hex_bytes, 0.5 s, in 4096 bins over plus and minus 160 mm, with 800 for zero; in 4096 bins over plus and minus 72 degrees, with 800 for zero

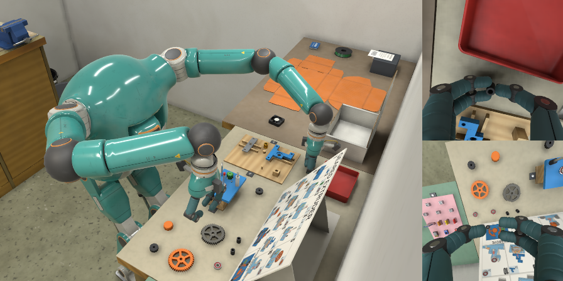R -13 730 606, 0 100 1, 61 0 79, 18, tips 0 -18 129, 12 17 130, -12 17 130. L 353 922 962, 1 100 -1, -29 -1 -96, 3, tips 0 11 129, 12 -9 131, -12 -9 131. Base. Camera 1783, 0 64 77, 100 -1 0

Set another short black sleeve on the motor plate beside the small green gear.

800800800800800800DBC800800800800800800800800800449A58600800800800FF6800800800800800800800800800800800800
